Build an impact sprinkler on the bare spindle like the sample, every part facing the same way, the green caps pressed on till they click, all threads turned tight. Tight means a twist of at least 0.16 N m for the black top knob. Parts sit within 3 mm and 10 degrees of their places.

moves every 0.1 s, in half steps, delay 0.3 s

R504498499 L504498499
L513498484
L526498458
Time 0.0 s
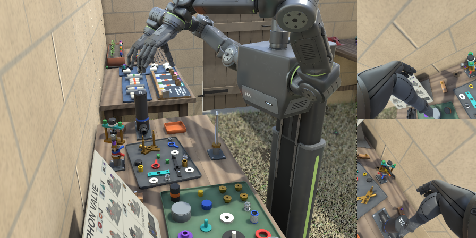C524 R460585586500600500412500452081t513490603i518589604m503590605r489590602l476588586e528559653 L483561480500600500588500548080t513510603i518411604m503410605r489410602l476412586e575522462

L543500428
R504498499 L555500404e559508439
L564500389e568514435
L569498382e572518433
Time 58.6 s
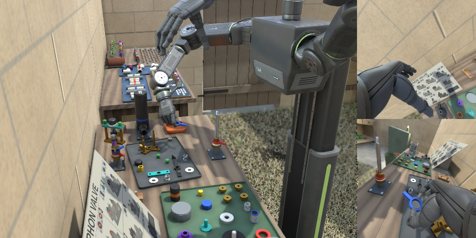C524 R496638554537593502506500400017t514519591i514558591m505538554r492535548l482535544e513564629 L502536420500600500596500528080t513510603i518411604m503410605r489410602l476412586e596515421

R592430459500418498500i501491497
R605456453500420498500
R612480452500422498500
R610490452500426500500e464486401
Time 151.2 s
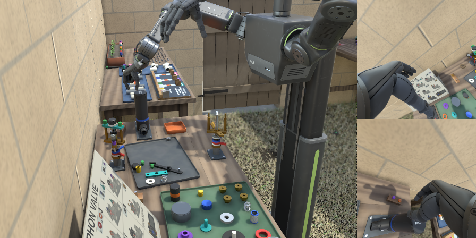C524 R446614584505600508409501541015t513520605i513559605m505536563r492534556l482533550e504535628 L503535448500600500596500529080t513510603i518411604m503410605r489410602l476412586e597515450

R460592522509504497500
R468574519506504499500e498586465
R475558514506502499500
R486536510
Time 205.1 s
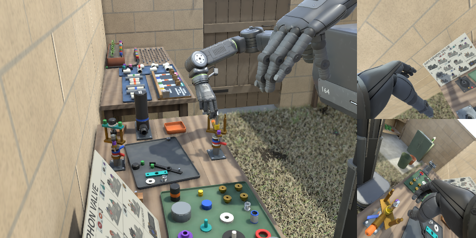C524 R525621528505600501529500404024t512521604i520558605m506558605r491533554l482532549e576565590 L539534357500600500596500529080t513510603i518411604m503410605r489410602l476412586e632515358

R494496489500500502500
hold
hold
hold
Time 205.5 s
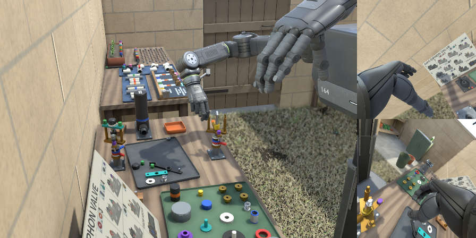C524 R518619520505600501529500404024t512521604i520558605m505558605r491534555l482532550e567569584 L539535356500600500596500529080t513510603i518411604m503410605r489410602l476412586e632515358

R485514495500504502500t500502500i500498500m500498500
R467532490499510506500t500505500i500496500m500495500
R446554485499520508500i500496500
R428570482498526510500t500504500i500495500m500495500
R411586477498532512500t500504500i500495500m500495500
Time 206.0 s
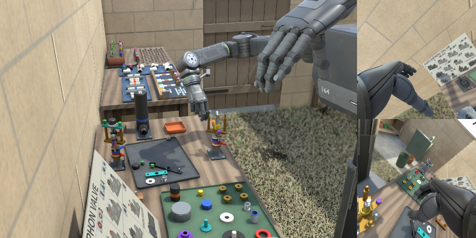C524 R518619520504600501528500404023t512521604i520557605m505557605r491534555l482532550e567570583 L539534357500600500596500529080t513510603i518411604m503410605r489410602l476412586e632515358

R399596473497534516500t500504500i500495500m500495500
R398598470499536516500t500504500i500496500
R403594473499534516500t500502500i499499500m500499500e462546437
R415582475502532514500t501506498i499497499m500497499r500500499l501501499
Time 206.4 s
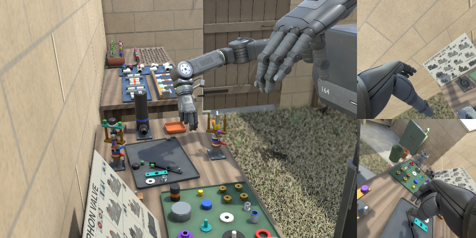C524 R505632517500600500514500401011t512527604i520551605m506550605r491534555l482532550e560577576 L539534357500600500596500529080t513510603i518411604m503410605r489410602l476412586e632515358

R426570479502528513500t500501500i500499500m500499500r501500500l500501500
R440556484502522513500t501505499i500497499m500497499r500500499
R453544488500518510500t501508497i499496498m499496498r500500498l500500498
R471528493t500499501i500501501m500501501r500500501l500500501
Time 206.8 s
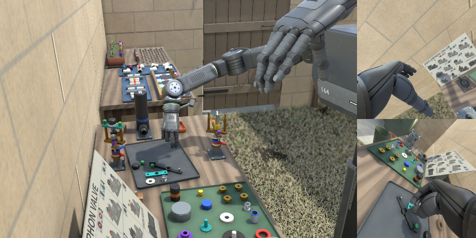C524 R490645513493600500498500400005t513531604i520548605m506548605r491534555l482533550e556583568 L539535356500600500596500529080t513510603i518411604m503410605r489410602l476412586e632515358

Ri500502501
Rl500500501
Rm500501500
Rt500499500
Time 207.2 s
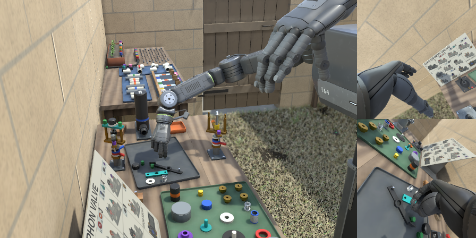C524 R481653511488599501487500401000t513536603i519545604m505545604r492534554l482533549e552587561 L539535356500600500596500529080t513510603i518411604m503410605r489410602l476412586e632515358

hold
R511504498
R525516494502500500500
R534530492
R534542492
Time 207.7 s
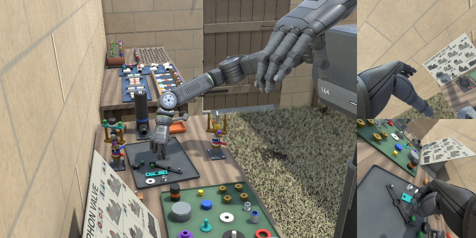C524 R481654510488599501486499401004t513531605i520547605m505547605r492534556l482533550e552588560 L539534356500600500596500529080t513510603i518411604m503410605r489410602l476412586e632515358

R526542492
R517538495
R511526498
R514516502
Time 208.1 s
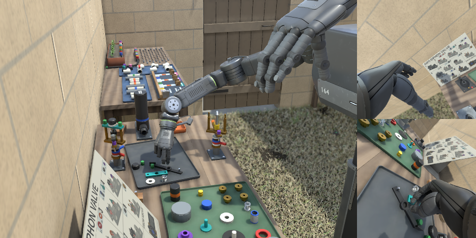C524 R485659509488599502486500401004t513531605i520547605m505547605r492534556l482533550e554589562 L539534357500600500596500529080t513510603i518411604m503410605r489410602l476412586e632515358

R517508505
R519506507i501501501
R519506509i501502501
R519504507
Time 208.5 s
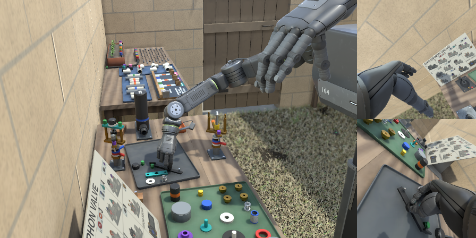C524 R487663509487599502486500401004t512531605i519546605m505547605r492534556l482533550e555592561 L539534356500600500596500529080t513510603i518411604m503410605r489410602l476412586e632515358

R517500507
R513498504
R508494503
R504486501
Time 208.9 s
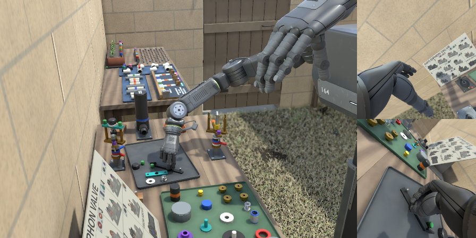C524 R490663510487599502486500401003t512531604i520548605m505547605r492534556l482533550e556591564 L539535356500600500596500529080t513510603i518411604m503410605r489410602l476412586e632515358

R502484500
hold
hold
Ri500499500
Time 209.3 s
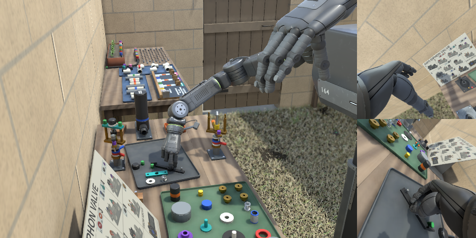C524 R491662510488599502486500401004t513531604i520548606m505547605r492534556l482533550e557591565 L539535356500600500596500529080t513510603i518411604m503410605r489410602l476412586e632515358

hold
hold
R491482505t500494500i500506500m500506500
R480466509t500489500i500511500m500511500
R472456511t500488500i500512500m500512500e483480493
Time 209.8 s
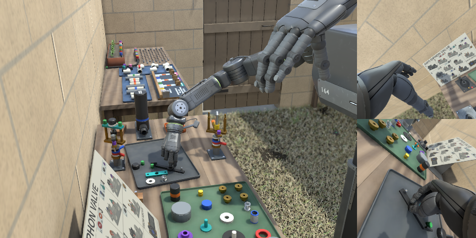C524 R491661510488599502486500401004t513531604i520547606m505547605r492534556l482533550e557590566 L539534356500600500596500529080t513510603i518411604m503410605r489410602l476412586e632515358

R472458509
R481468507
hold
hold
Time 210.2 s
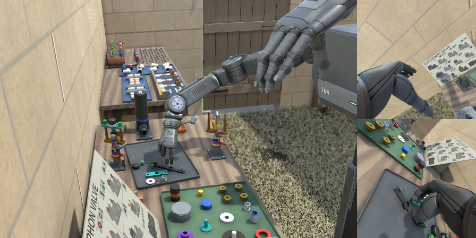C524 R487656511488599502486500401027t513520605i520559606m505559605r492534556l482533550e556588565 L539535356500600500596500529080t513510603i518411604m503410605r489410602l476412586e632515358

hold
hold
R510514491500498500500
R517530485498496498500
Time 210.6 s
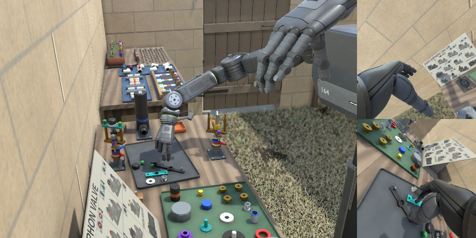C524 R486654512488599502486500401029t513518604i520560606m505560605r492534556l482533550e555587565 L539534357500600500596500529080t513510603i518411604m503410605r489410602l476412586e632515358

R519546481
R517552485
R512548490500498500500
R507538497
R504524499
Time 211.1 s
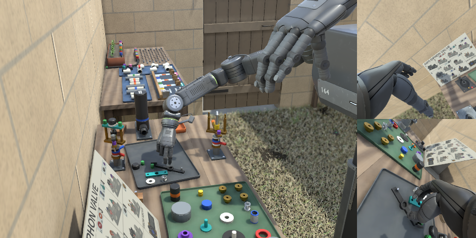C524 R487658510488599501487500401029t513518604i520560606m505560605r492534556l482533550e555589564 L539534356500600500596500529080t513510603i518411604m503410605r489410602l476412586e632515358

hold
Rm500502502
hold
Rm500504503
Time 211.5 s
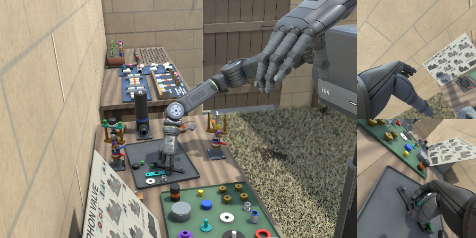C524 R488664508488599501488499401029t513518604i520560606m505559604r492534556l482533550e555592561 L539534356500600500596500529080t513510603i518411604m503410605r489410602l476412586e632515358

hold
Rm501505503
Rt500505500i500494500m501499502
Rm500498502
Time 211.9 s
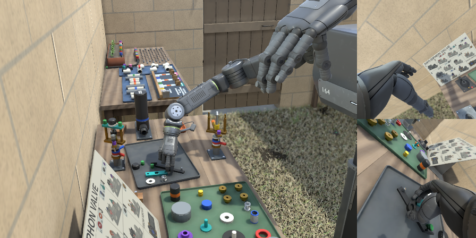C524 R488664508488599501488499401029t513518604i520560606m505558603r492534556l482533550e555592561 L539535356500600500596500529080t513510603i518411604m503410605r489410602l476412586e632515358

Rt500505500i500493500m500498502
Rt500505500i500493500m500498502
Rt500502500i500493500m500498502
Rt500499500i499499499m500497501
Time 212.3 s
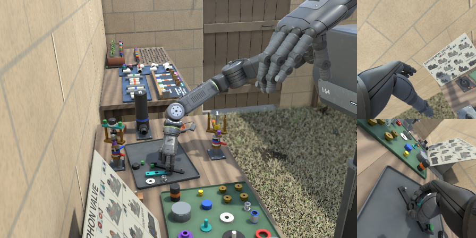C524 R488664508488599500488499401023t513521605i520556606m505557604r492534556l482533550e555592561 L539535356500600500596500529080t513510603i518411604m503410605r489410602l476412586e632515358

Ri499500499m500499501
Rt501508498i499494498r500500499
Rt501512497i499491498m500498500r500500498l501500498
Rt501512497r500500497
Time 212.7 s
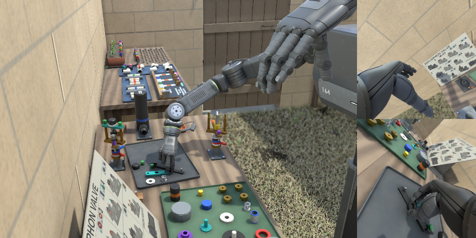C524 R488664508488599500488499401019t512522605i521552606m505555604r492534556l482533550e555592561 L539535356500600500596500529080t513510603i518411604m503410605r489410602l476412586e632515358

R503506509t501509498i499493498m500499500
R503496509t501507499m500498500r500500498l500500498
R505482509r500500498
R509464510502504500500i498492498
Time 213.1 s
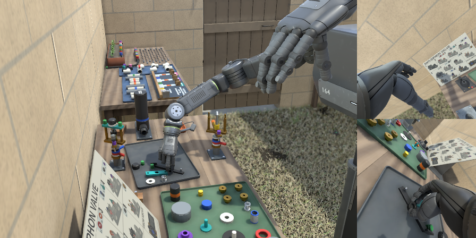C524 R488664508488599501488499401016t512524604i520551606m505555604r492534553l482533548e555592561 L539535356500600500596500529080t513510603i518411604m503410605r489410602l476412586e632515358

R514440511500508500500t501506499i499495499r500501499l500501499
R524416514500512500500t501505499i500497500m500499500r499501499
R533394522500516500500t501505499i500498500m500498500r499501498l500501499e525434567
R542374529500520500500t500499501i501499501m500498501r500499504l500499504
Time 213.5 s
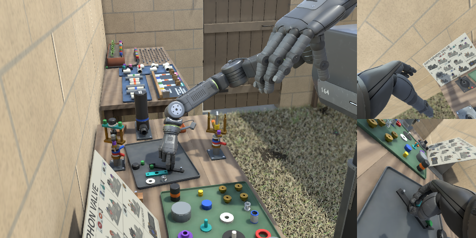C524 R489661509488599502487500401006t513530603i519545604m505553604r492534551l482533546e556590565 L538535357500600500596500529080t513510603i518411604m503410605r489410602l476412586e632515358

R550364537500524500500t499499502i500498501m500498501r500499505
R553382535500522498500t499500502m500497501
R538422525t500503501i500498500m500496501
Rt500505500m500495500
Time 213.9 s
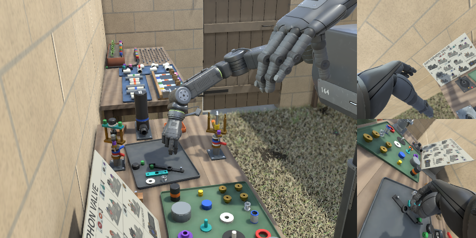C524 R493647512488599503480500402001t513534603i520543605m505552604r491534551l482534546e560581573 L539534356500600500596500529080t513510603i518411604m503410605r489410602l476412586e632515358

R507488505498502500500m500495500
Rm500494500
Rt500504498i499498499m500499499
R504498501500500500500t501507498i499497499m500499499r500500499
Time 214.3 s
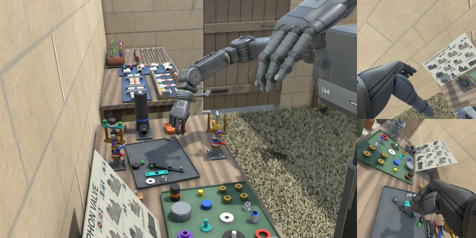C524 R499632517489599504471501404000t513534605i520542606m505548606r492534555l482533550e566573582 L539534357500600500596500529080t513510603i518411604m503410605r489410602l476412586e632515358

Rt500505499i499498499l500500499
Rt501506498i499497499r500500498l501500498
Rt501505498i499497499r500500498
Rr500500498l500501498
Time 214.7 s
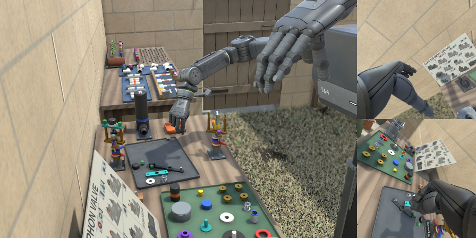C524 R499631517489599503470500405000t512536604i520542606m505545605r492534555l482533550e567572583 L539535357500600500596500529080t513510603i518411604m503410605r489410602l476412586e632515358

Rr500501498
hold
R502500500500508500500t501504499i499497499
R498508498498532498500t501497500i500503500m500504500r500500501l501499501
R497514493497556495500t500487501i501513501m500512501r500500502l501499502
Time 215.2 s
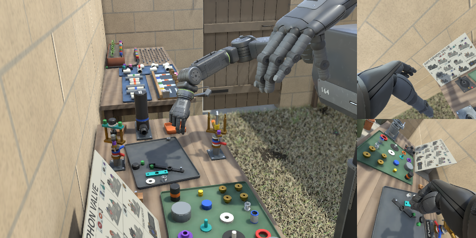C524 R499631517489599504470500405000t512537604i520543606m505545605r492534552l482534547e567572583 L539535357500600500596500529080t513510603i518411604m503410605r489410602l476412586e632515358

R495520491497572495500t500482500i501514500m500515500l501499503
R495520491497580495500t500484500i500515499r500500502l500500501
R493520491495582495500l500500501
R493520491494584497500
